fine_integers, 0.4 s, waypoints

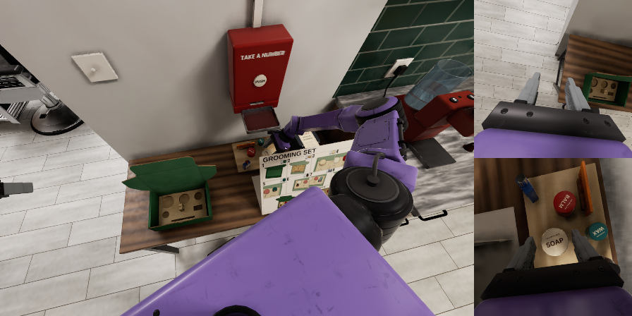R 438 -427 54, 17 47 -87, 94 -34 0, 71. L 572 385 366, 40 -14 -91, -34 -94 0, 50. Base. Head -32 60. Camera 107 -36 830, 43 -27 -86, -53 -85 0
43776,-42713,5390,-22700,-15965,-6067,7142,57178,38471,36555,29511,-5194,6526,5021,0,0,0,-5582,10408

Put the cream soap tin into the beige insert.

43729,-42679,4381,-22729,-15978,-6084,7142,57156,38506,36551,29508,-5192,6528,5021,2,0,-3,-5555,10405
